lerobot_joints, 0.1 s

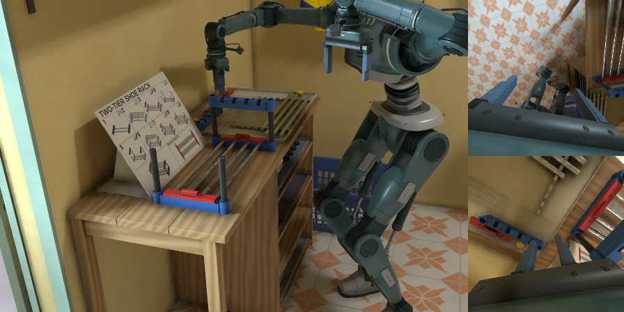R joints 91 47 -92 84 91 -89 30, 527 -278 174, -1 0 -100, -11 99 0, 37. L joints 145 70 -112 127 -58 103 -95, 300 280 352, -1 0 -100, 48 -88 0, 110. Torso joints 381. Base. Camera 962 1593 784, -22 -88 -42, -96 27 -5
{"right_j1.pos": 90.7, "right_j2.pos": 46.9, "right_j3.pos": -91.7, "right_j4.pos": 83.7, "right_j5.pos": 91.0, "right_j6.pos": -89.1, "right_j7.pos": 30.2, "right_grip.pos": 34, "left_j1.pos": 144.7, "left_j2.pos": 69.8, "left_j3.pos": -112.4, "left_j4.pos": 126.6, "left_j5.pos": -57.6, "left_j6.pos": 103.0, "left_j7.pos": -94.5, "left_grip.pos": 100, "t1.pos": 381.2, "forward.pos": 0.0, "left.pos": 0.0, "turn_left.pos": 0.0}

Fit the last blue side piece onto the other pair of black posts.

{"right_j1.pos": 88.8, "right_j2.pos": 48.9, "right_j3.pos": -91.7, "right_j4.pos": 81.3, "right_j5.pos": 89.9, "right_j6.pos": -87.5, "right_j7.pos": 16.4, "right_grip.pos": 34, "left_j1.pos": 144.7, "left_j2.pos": 69.8, "left_j3.pos": -112.5, "left_j4.pos": 126.7, "left_j5.pos": -57.6, "left_j6.pos": 102.9, "left_j7.pos": -94.5, "left_grip.pos": 100, "t1.pos": 381.4, "forward.pos": 0.0, "left.pos": 0.0, "turn_left.pos": 0.0}
